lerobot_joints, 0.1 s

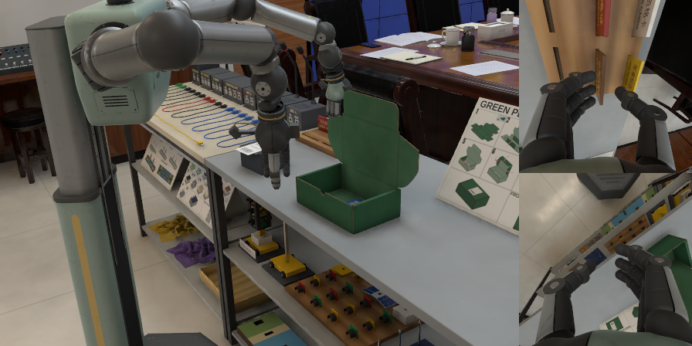R joints 115 57 -117 129 -67 10 71, 416 -215 213, 0 18 -98, 0 98 18, 28, tips 0 -24 145, 23 23 146, 0 22 147, -23 22 146. L joints 97 55 -121 71 -56 -1 -38, 631 523 109, 23 15 -96, 80 53 28, 28, tips 0 24 145, 23 -22 146, 0 -22 147, -23 -22 147. Torso joints 786. Base. Camera 484 -1455 738, -8 92 -38, 100 6 -7
{"right_j1.pos": 115.1, "right_j2.pos": 56.7, "right_j3.pos": -117.3, "right_j4.pos": 129.4, "right_j5.pos": -67.0, "right_j6.pos": 9.8, "right_j7.pos": 71.5, "right_grip.pos": 22, "right_thumb_x.pos": 0.0, "right_thumb_y.pos": -23.7, "right_thumb_z.pos": 144.5, "right_index_x.pos": 23.0, "right_index_y.pos": 22.5, "right_index_z.pos": 146.2, "right_middle_x.pos": 0.0, "right_middle_y.pos": 22.3, "right_middle_z.pos": 146.9, "right_ring_x.pos": -23.0, "right_ring_y.pos": 22.0, "right_ring_z.pos": 146.3, "left_j1.pos": 96.7, "left_j2.pos": 54.7, "left_j3.pos": -121.1, "left_j4.pos": 70.8, "left_j5.pos": -56.3, "left_j6.pos": -0.6, "left_j7.pos": -37.8, "left_grip.pos": 22, "left_thumb_x.pos": 0.0, "left_thumb_y.pos": 23.6, "left_thumb_z.pos": 145.0, "left_index_x.pos": 23.0, "left_index_y.pos": -22.1, "left_index_z.pos": 146.5, "left_middle_x.pos": 0.0, "left_middle_y.pos": -21.9, "left_middle_z.pos": 147.1, "left_ring_x.pos": -23.0, "left_ring_y.pos": -22.2, "left_ring_z.pos": 147.1, "t1.pos": 786.1, "forward.pos": 0.0, "left.pos": 0.0, "turn_left.pos": 0.0}

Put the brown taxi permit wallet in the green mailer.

{"right_j1.pos": 115.1, "right_j2.pos": 56.7, "right_j3.pos": -117.3, "right_j4.pos": 129.2, "right_j5.pos": -66.9, "right_j6.pos": 9.8, "right_j7.pos": 71.4, "right_grip.pos": 22, "right_thumb_x.pos": 0.0, "right_thumb_y.pos": -23.2, "right_thumb_z.pos": 144.2, "right_index_x.pos": 23.0, "right_index_y.pos": 22.9, "right_index_z.pos": 145.6, "right_middle_x.pos": 0.0, "right_middle_y.pos": 22.2, "right_middle_z.pos": 146.9, "right_ring_x.pos": -23.0, "right_ring_y.pos": 21.5, "right_ring_z.pos": 145.7, "left_j1.pos": 96.7, "left_j2.pos": 54.6, "left_j3.pos": -121.1, "left_j4.pos": 70.8, "left_j5.pos": -56.4, "left_j6.pos": -0.7, "left_j7.pos": -37.6, "left_grip.pos": 22, "left_thumb_x.pos": 0.0, "left_thumb_y.pos": 23.7, "left_thumb_z.pos": 144.2, "left_index_x.pos": 23.0, "left_index_y.pos": -22.1, "left_index_z.pos": 146.4, "left_middle_x.pos": 0.0, "left_middle_y.pos": -22.0, "left_middle_z.pos": 147.0, "left_ring_x.pos": -23.0, "left_ring_y.pos": -22.3, "left_ring_z.pos": 147.1, "t1.pos": 786.1, "forward.pos": 0.0, "left.pos": 0.1, "turn_left.pos": 0.0}
